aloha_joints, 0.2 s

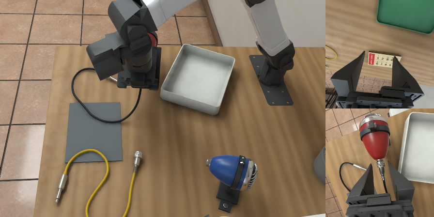R joints 18 35 80 81 114 -60, 416 -293 75, -10 -47 -88, -99 15 4, 42. L joints 0 26 75 80 89 1, 398 293 112, -2 -2 -100, -1 100 -2, 75. Camera 493 394 663, -14 -66 -74, -99 11 9
[0.004, 0.446, 1.315, 1.398, 1.546, 0.019, 1.00, 0.317, 0.607, 1.390, 1.417, 1.993, -1.056, 0.56]

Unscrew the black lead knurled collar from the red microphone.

[0.004, 0.446, 1.315, 1.398, 1.546, 0.019, 1.00, 0.336, 0.519, 1.560, 1.218, 2.066, -1.016, 0.64]
